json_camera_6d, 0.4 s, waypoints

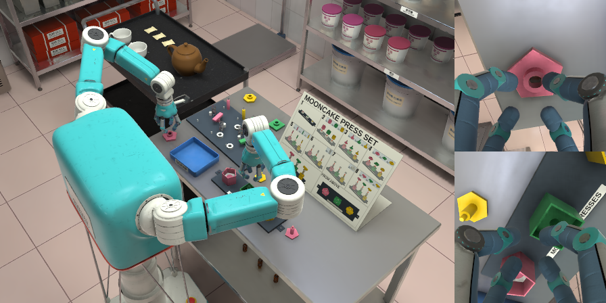R 88 79 1672, -1 72 70, -91 28 -30, 26, tips 0 -20 122, 20 0 122, 0 20 122, -20 0 122. L -233 -98 1921, 1 71 70, 95 21 -23, 33, tips 0 23 123, 23 0 123, 0 -23 123, -23 0 123. Base. Camera 1339, -1 -71 -71
{"right": {"position": [0.088, 0.079, 1.672], "rotation": [0.406, 0.639, -0.653, -0.914, 0.279, -0.295], "gripper": 0.026, "thumb": [0.000, -0.020, 0.122], "index": [0.020, 0.000, 0.122], "middle": [0.000, 0.020, 0.122], "ring": [-0.020, 0.000, 0.122]}, "left": {"position": [-0.233, -0.098, 1.921], "rotation": [0.312, -0.670, 0.674, 0.950, 0.215, -0.226], "gripper": 0.033, "thumb": [0.000, 0.023, 0.123], "index": [0.023, 0.000, 0.123], "middle": [0.000, -0.023, 0.123], "ring": [-0.023, 0.000, 0.123]}, "base": [0.000, 0.000, 0.000]}

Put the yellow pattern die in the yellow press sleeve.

{"right": {"position": [0.121, 0.050, 1.745], "rotation": [0.406, 0.638, -0.655, -0.914, 0.287, -0.287], "gripper": 0.029, "thumb": [0.000, -0.021, 0.123], "index": [0.021, 0.000, 0.123], "middle": [0.000, 0.021, 0.124], "ring": [-0.021, 0.000, 0.122]}, "left": {"position": [-0.233, -0.098, 1.922], "rotation": [0.312, -0.670, 0.674, 0.950, 0.215, -0.226], "gripper": 0.033, "thumb": [0.000, 0.023, 0.123], "index": [0.023, 0.000, 0.122], "middle": [0.000, -0.023, 0.123], "ring": [-0.023, 0.000, 0.123]}, "base": [0.000, 0.000, 0.000]}
